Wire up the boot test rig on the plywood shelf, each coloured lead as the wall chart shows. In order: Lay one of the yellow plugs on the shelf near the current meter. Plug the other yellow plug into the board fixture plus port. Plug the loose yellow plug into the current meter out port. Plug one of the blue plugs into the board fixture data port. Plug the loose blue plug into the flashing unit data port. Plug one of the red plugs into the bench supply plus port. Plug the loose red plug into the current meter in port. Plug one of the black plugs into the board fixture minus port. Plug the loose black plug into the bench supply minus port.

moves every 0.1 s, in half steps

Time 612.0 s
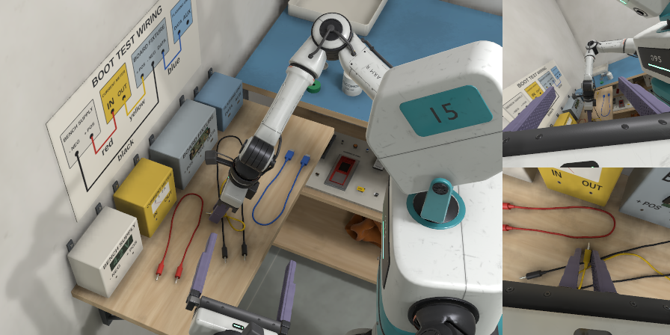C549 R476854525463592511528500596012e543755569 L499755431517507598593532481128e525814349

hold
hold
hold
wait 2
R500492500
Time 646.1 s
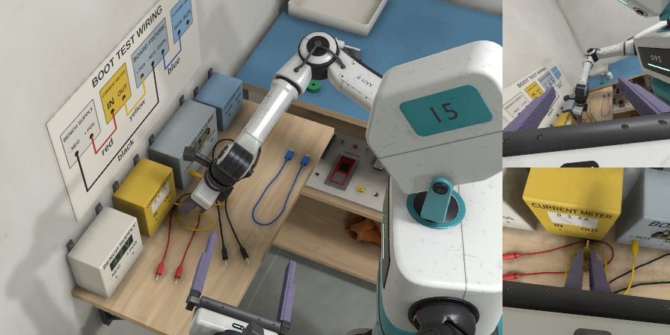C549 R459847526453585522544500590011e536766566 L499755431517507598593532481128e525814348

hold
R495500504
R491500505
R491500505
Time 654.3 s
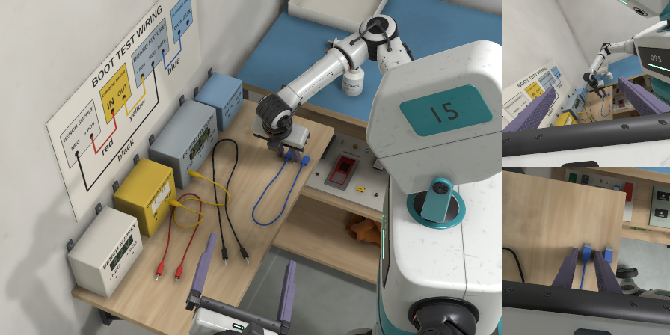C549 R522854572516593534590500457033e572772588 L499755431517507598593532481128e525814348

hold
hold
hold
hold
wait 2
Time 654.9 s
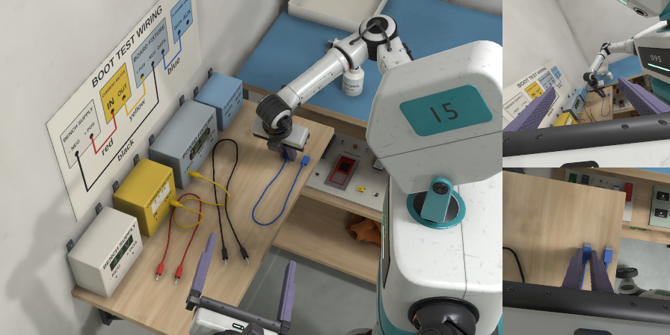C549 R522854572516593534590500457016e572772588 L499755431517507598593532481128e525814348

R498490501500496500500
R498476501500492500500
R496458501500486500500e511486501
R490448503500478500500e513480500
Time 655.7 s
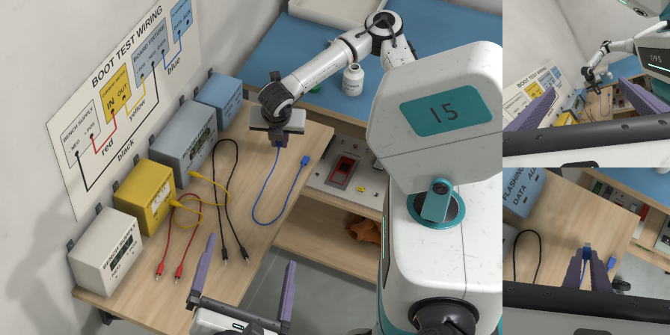C549 R515843573505592538599500489016e574769589 L499755431517507598593532481128e525814348

R464486505500464500500
R466490504501464502500
R465492502501464502500
R467492501499464502500
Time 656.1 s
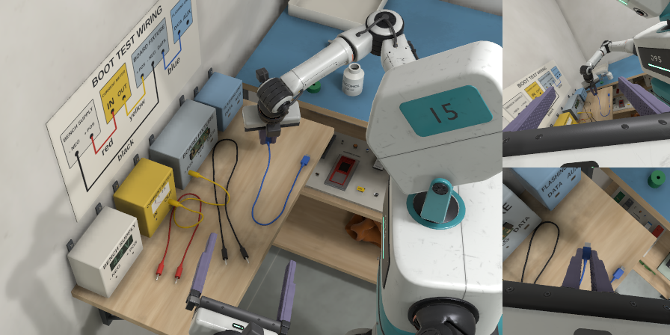C549 R508841574495592538599500513016e575769589 L499755431517507598593532481128e525814348

R465492502498464501500
R465496502500464500500
R465498502500464500500
R467500501501464502500
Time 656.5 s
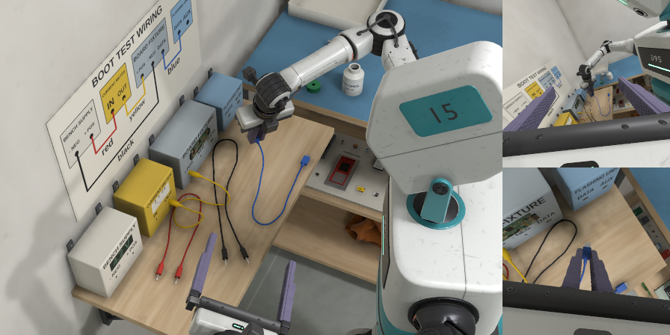C549 R500840574484593534590500543016e575769589 L499755431517507598593532481128e525814348

R467500501501464502500e506494500
R467502501501464502500e502498499
R465502500500464500500e502502501
R467506501500464500500e500502500
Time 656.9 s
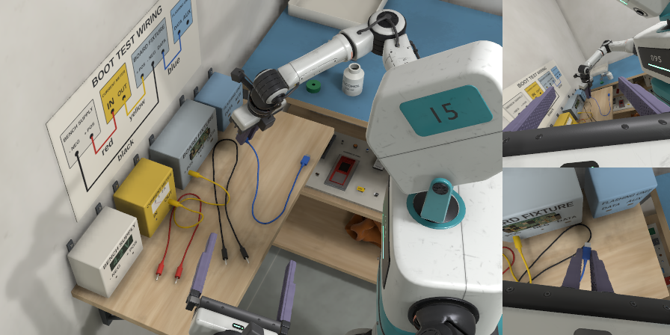C549 R492840575475593529575500566016e576769589 L499755431517507598593532481128e525814348

R467506501500464500500
R469506501498466501500
R471508500499468502500
R475512501501470502500
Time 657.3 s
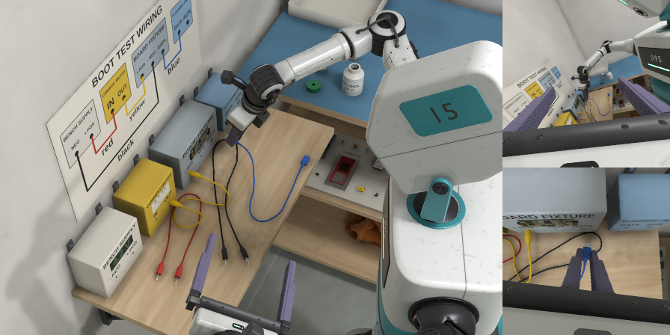C549 R486842575468593521556500583016e576770589 L499755431517507598593532481128e525814348

R478518502500474500500
R482522503500478500500
R485520506500486500500
R487516506500492500500
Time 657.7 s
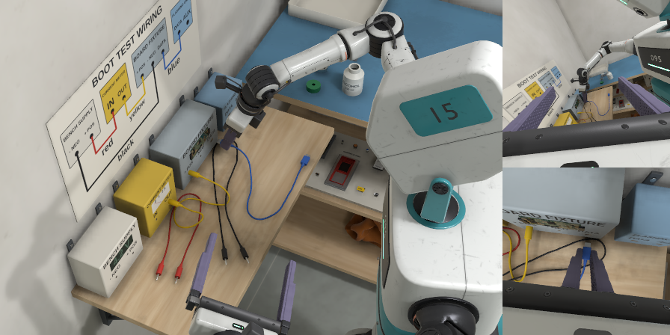C549 R482846576466593516544500590016e575771589 L499755431517507598593532481128e525814348

R492508502
hold
R500500500
hold
R498500501
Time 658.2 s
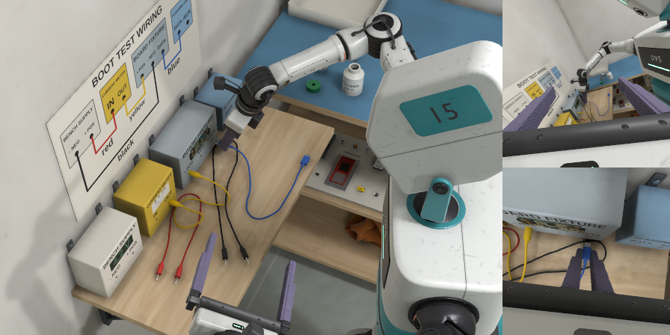C549 R481847576466593516543500590016e574771589 L499755431517507598593532481128e525814348

R496500501
R492500502
R491500505
R491500505
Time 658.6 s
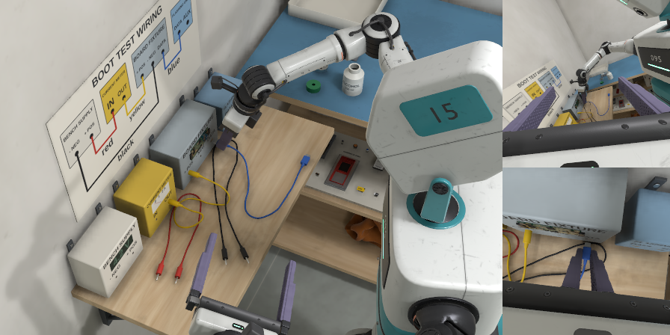C549 R480847577466593516543500590016e573771588 L499755431517507598593532481128e525814348

R491500505
R491498505
R491498505
R491500505
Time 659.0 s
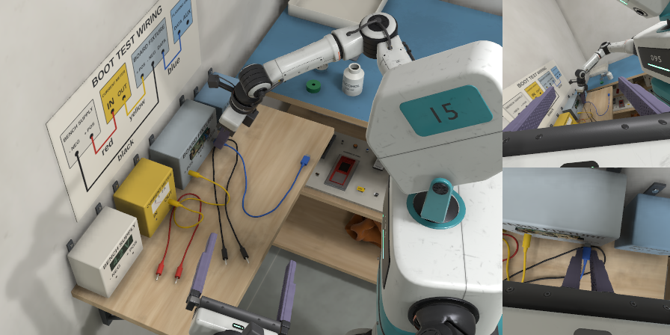C549 R478847578466593516543500590016e572771588 L499755431517507598593532481128e525814348

R489500505501500502500
R487500506
R483500507501500504500
R482500510
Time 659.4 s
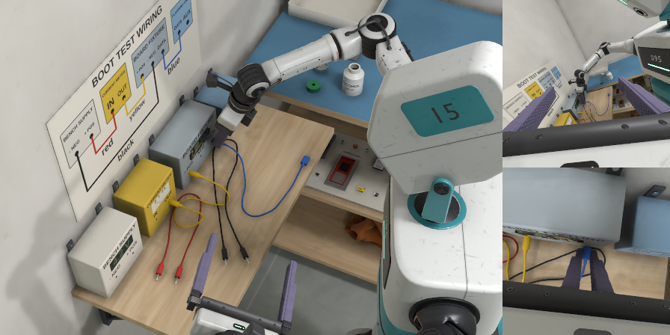C549 R477847578466593516543500590016e571770588 L500755431517507598593532481128e525814348

R480500510504500505500
R478500511
R480500510
R476500511502500506500
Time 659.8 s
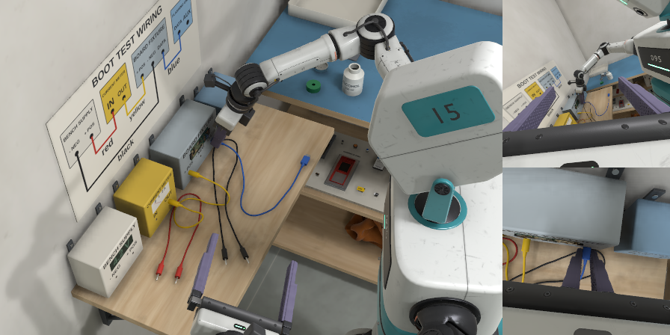C549 R476847578467593516543500590016e569770587 L500755430517507598593532481128e525814348

hold
hold
R486500508502500506500
R493500504501500504500
R498500501
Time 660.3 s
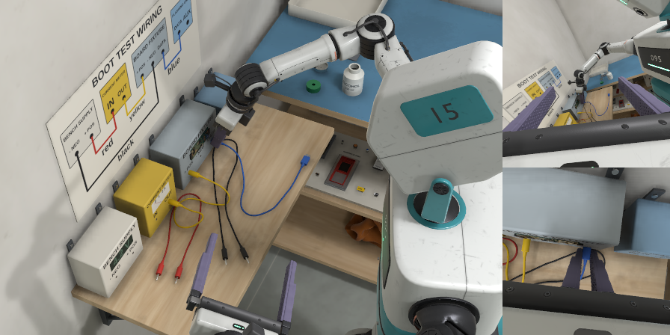C549 R476847578466593516544500590016e570770587 L499755431517507598593532481128e525814348

R502500499501500502500
hold
R501500498
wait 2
R502500499499500498517
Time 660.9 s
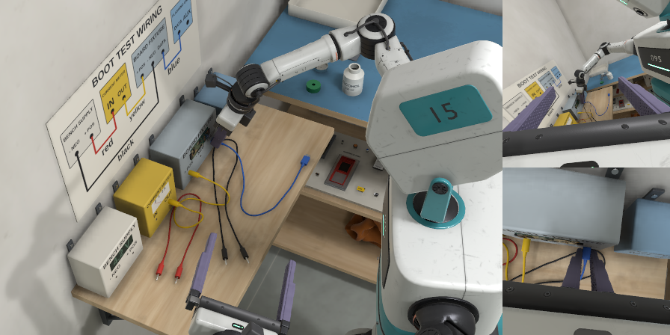C549 R476847578466592517544500590016e570771588 L499755431517507598593532481128e525814348

hold
hold
hold
R504494499
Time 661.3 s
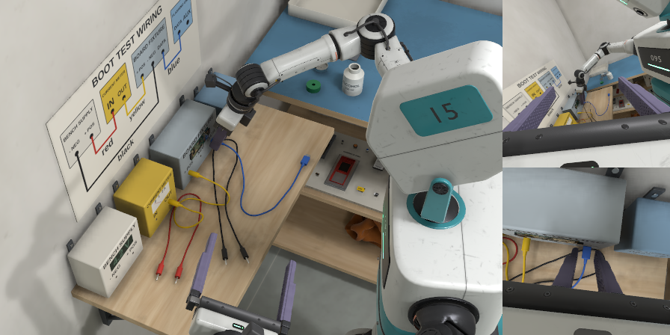C549 R477847578466593517544500590033e570771588 L499755431517507598593532481128e525814348

R507484496
R515470494500502500500e513488502
R524456489500506500500
R532458488500516500500
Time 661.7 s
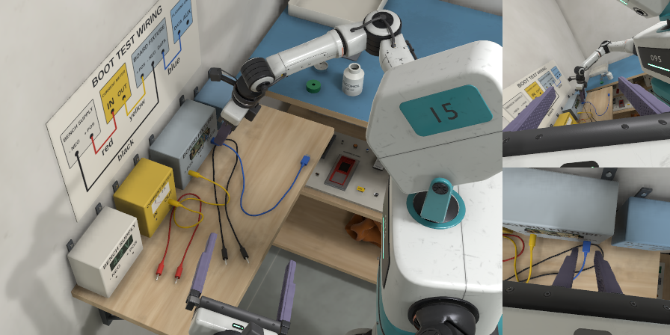C549 R481839576467593518547500588033e573769588 L499755431517507598593532481128e525814348

R536476489500528500500
R537492491500534500500
R536498489500536500500
R538500489500536500500
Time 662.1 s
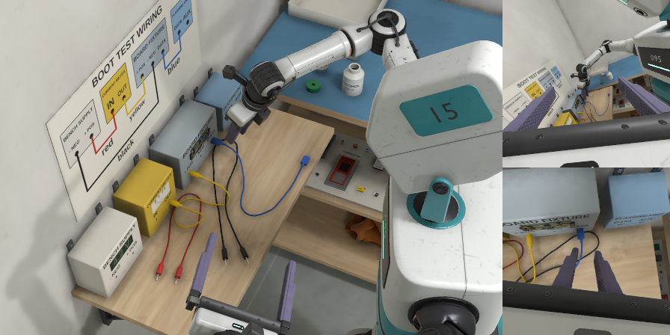C549 R489837574472592526568500574033e576769589 L499755431517507598593532481128e525814348

R539500491500536500500
R541500490499536498500
R540500488499536498500
R538500489499536498500
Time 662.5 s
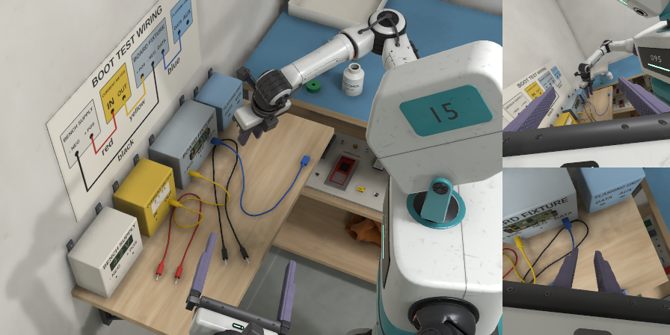C549 R498837572480592532585500553033e576769589 L499755431517507598593532481128e525814348

R538500489500536500500
R540502488500538500500e493488496
R540502488499538498500e491490497
R540502488499536498500e491494497
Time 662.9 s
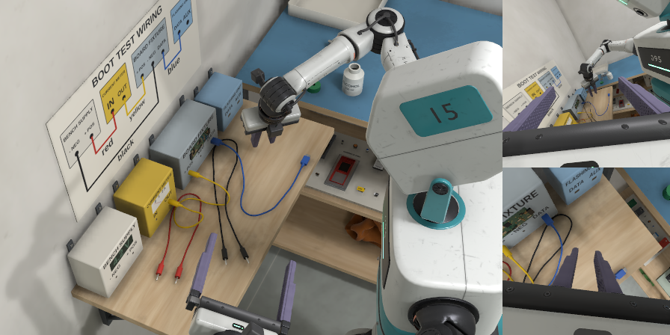C549 R506837569489593536596500527033e574767588 L499755431517507598593532481128e525814348

R540504486499536498500
R540504486500536500500
R540506486500536500500
R540506488500536500500
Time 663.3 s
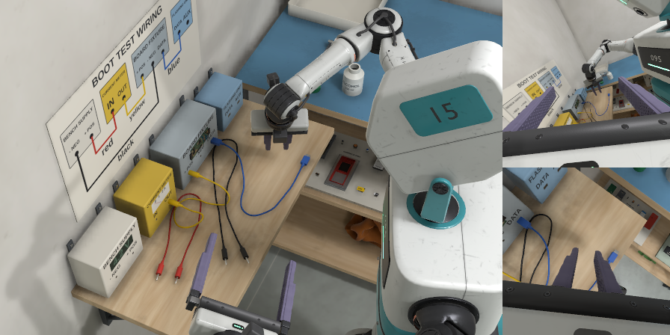C549 R515839566499593538600501500033e573767588 L499755431517507598593532481128e525814348

R540506488501536498500
R540506486499536498500
R539506484500536500500
R538506487500534500500
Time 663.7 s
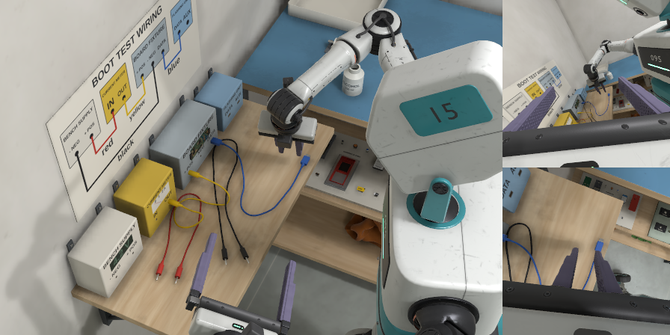C549 R524840563510592537596501473033e573768588 L499755431517507598593532481128e525814348

R534506488499532498500
R526504490499526498500
R519502492500516500500
R510502497500508500500
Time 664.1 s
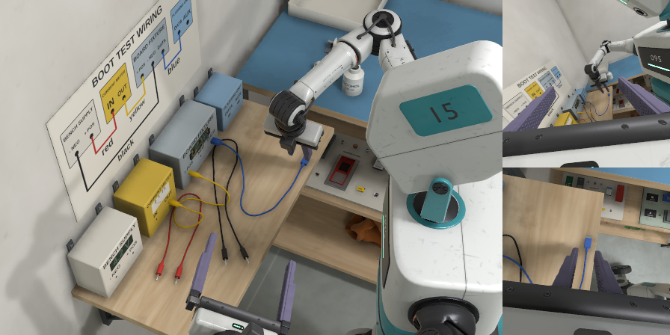C549 R529840561516592535591501458033e573768588 L499755431517507598593532481128e525814348

R504502499
hold
hold
R504508505
R505518511
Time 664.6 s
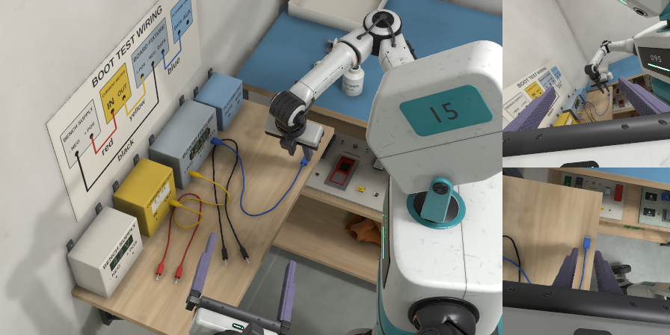C549 R529841562516592535590500457033e573769588 L499755431517507598593532481128e525814348

R510532520
R512544528
R511544524
R506538515
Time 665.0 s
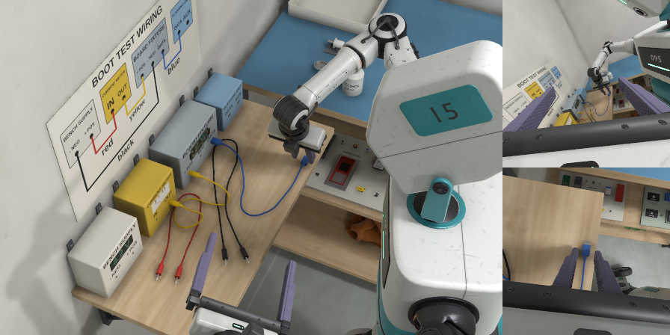C549 R532850566516592535590500457033e578772590 L499755431517507598593532481128e525814348

R504530507e502500499
R501520504500500500500
R499510502
hold
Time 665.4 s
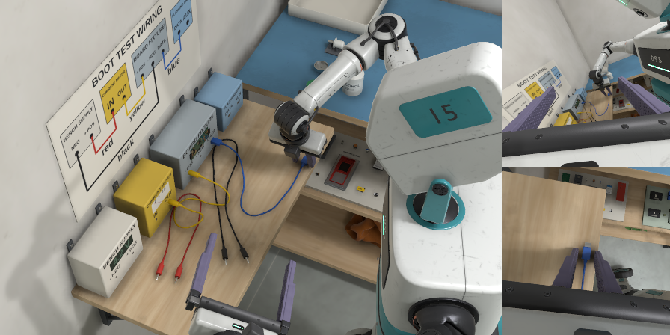C549 R532854568517592535590500457033e578773590 L499755431517507598593532481128e525814348

hold
R499500498500500500467
hold
hold
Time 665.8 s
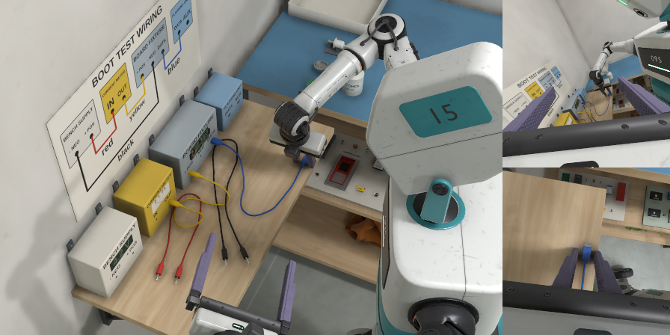C549 R532855567517592535590500457033e577773590 L499755431517507598593532481128e525814348

hold
hold
hold
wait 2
R501488502500496500500
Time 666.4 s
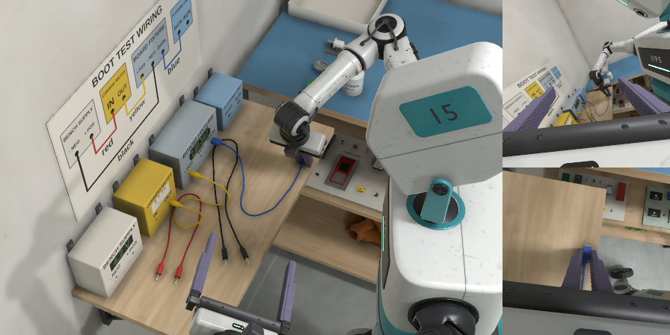C549 R532855567517592535590500457016e577773590 L499755431517507598593532481128e525814348

R501474502500492500500
R497458503500486500500
R490450507500478500500
R480460516500472500500
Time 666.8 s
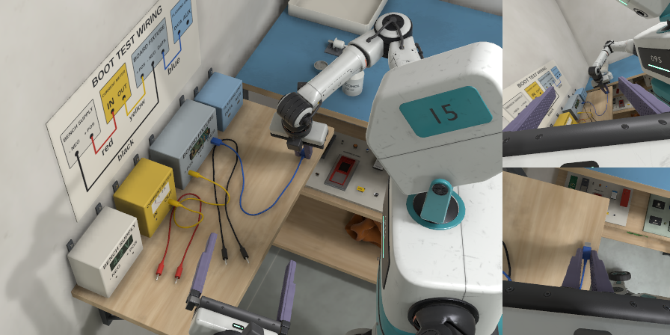C549 R531846568512593536595500467016e581772590 L499755431517507598593532481128e525814348

R472476525500468500500
R467486531502464499500
R467488531502464499500
R467488529500464500500
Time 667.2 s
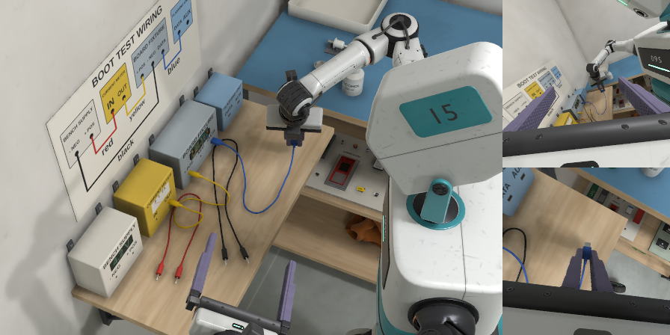C549 R524842574503592538600499493016e584773591 L499755431517507598593532481128e525814348

R464490527500464500500
R465492529501464502500
R467492529501464502500
R469494528501464502500
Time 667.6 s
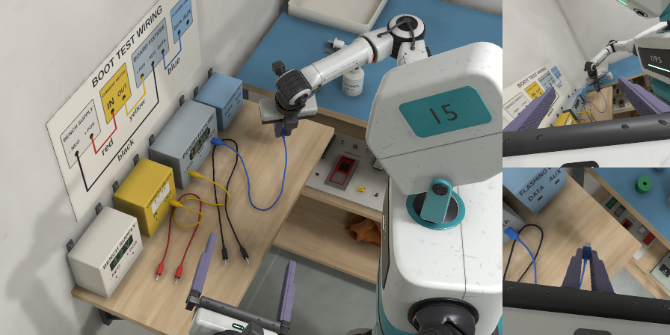C549 R517840581493592537598500520016e588775591 L499755431517507598593532481128e525814348

R466496527500464500500
R466498527500464500500
R466498527500464500500
R468500526501464502500
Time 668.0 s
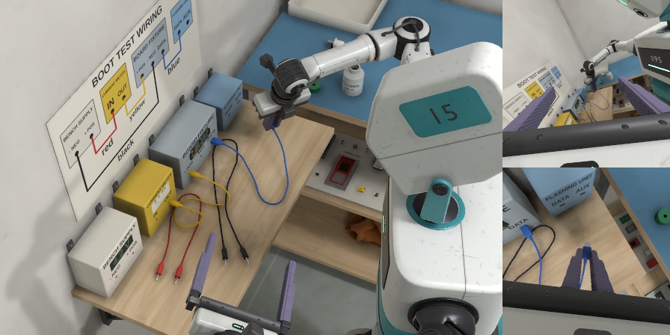C549 R510840587483593534589499546016e591776591 L499755431517507598593532481128e525814348

R468502526501464502500
R468504526501464502500
R466504525500464500500
R468504524500464500500
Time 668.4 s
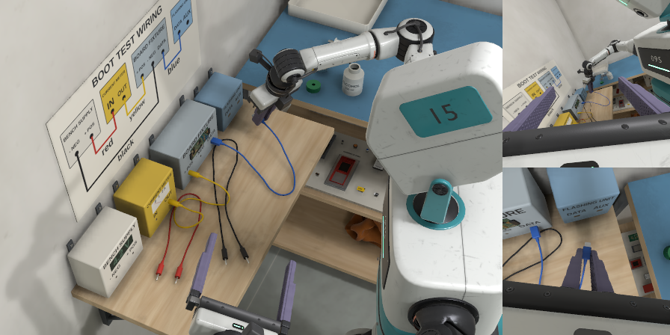C549 R503841592475593528573500568016e593777591 L499755431517507598593532481128e525814348

R468504524501464502500
R471508523501466502500
R474514518500470500500
R478518511500474500500
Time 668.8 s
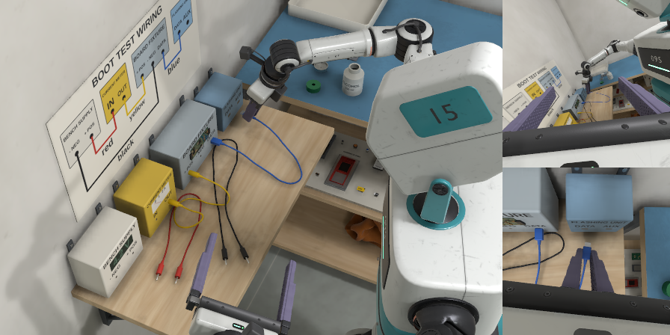C549 R496842597468593521554500584016e592777591 L499755431517507598593532481128e525814348

R483522507500480500500
R485520506501486502500e493494498
R487514506501492502500e491492498
R492508502500496500500
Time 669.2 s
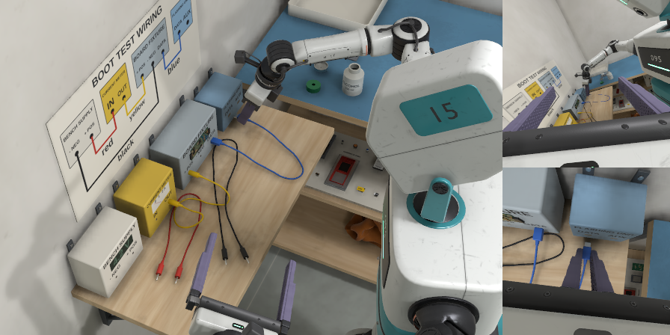C549 R493846599466592517544500590016e591776591 L499755431517507598593532481128e525814348

hold
R500500500
hold
hold
R494500502
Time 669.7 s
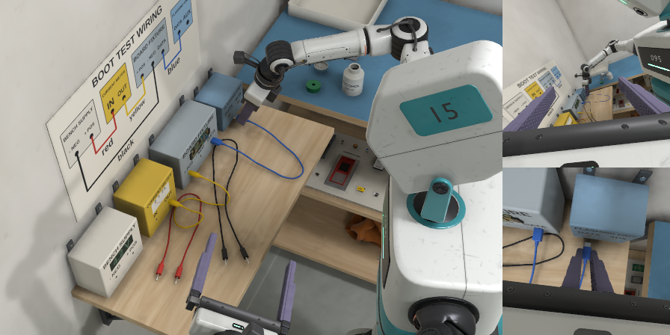C549 R492847599466592517544500590016e590776591 L499755431517507598593532481128e525814348

R490500503501500502500
R490500503
R491500505
R491500505
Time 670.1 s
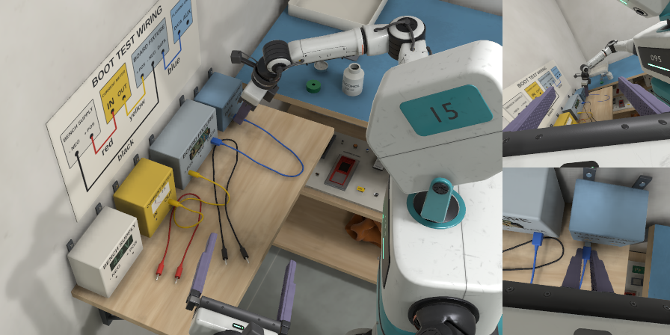C549 R490847600465592517543500590016e588776591 L499755431517507598593532481128e525814348

R491500505
R491500505
R491500505501500502500
R488500503
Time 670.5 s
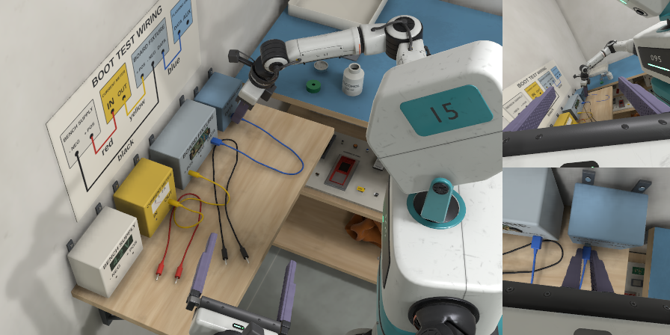C549 R489847600465592517543500590016e587775591 L499755431517507598593532481128e525814348

R487500506
R485498506
R484500509501500504500
R480500510504500505500
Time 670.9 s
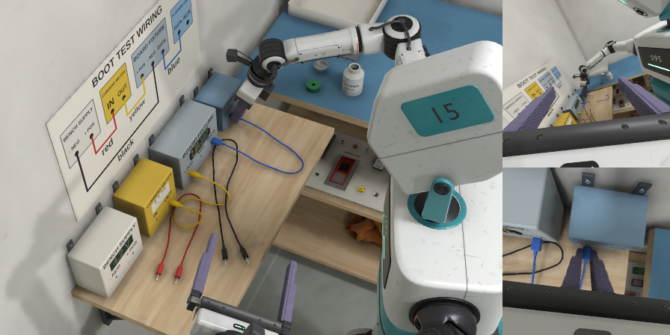C549 R488847601465592516544500590016e585775591 L500755430517507598593532481128e525814348

R478500511
R480498510504500505500
R478498511
R476498511
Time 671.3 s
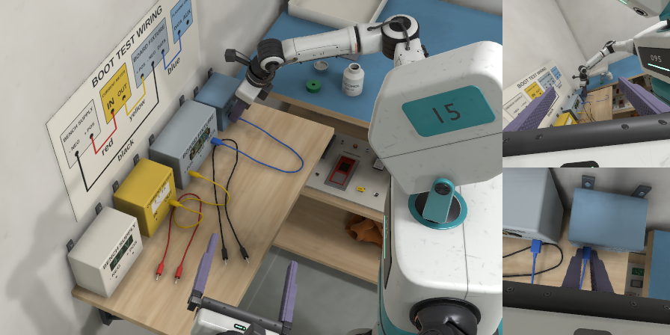C549 R487847601466592517544500590016e584774591 L500755430517507598593532481128e525814348

hold
hold
R486500508502500506500
R493500504
R498500501501500504500
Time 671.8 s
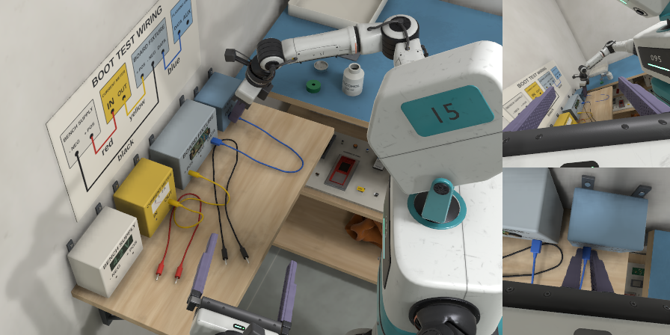C549 R487847601465592517544500590016e585775591 L499755431517507598593532481128e525814348

R502500499
R501500498500500500500
hold
hold
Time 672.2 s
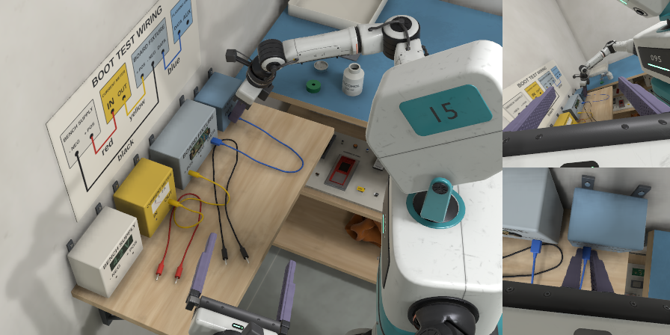C549 R487847601465592517544500590016e585775591 L499755431517507598593532481128e525814348

R501500498500498500517
hold
hold
hold
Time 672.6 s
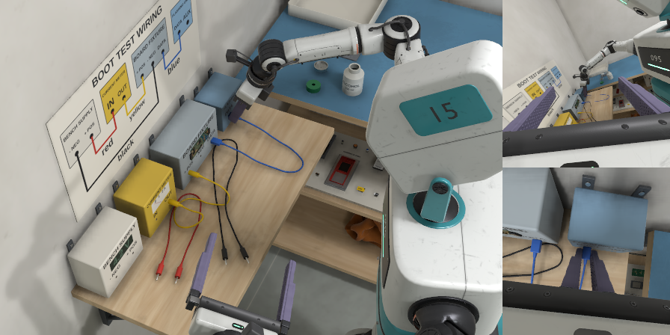C549 R487847601465592517543500590028e586775591 L499755431517507598593532481128e525814348

hold
hold
R504494501
R508482498
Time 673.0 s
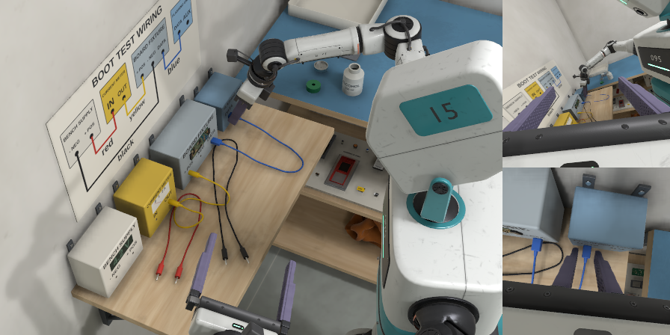C549 R488846601465592517543500590033e586775591 L499755431517507598593532481128e525814348

R511466488500498500500
R511454474500492500500
R501460456501482498500
R486478439503472497500
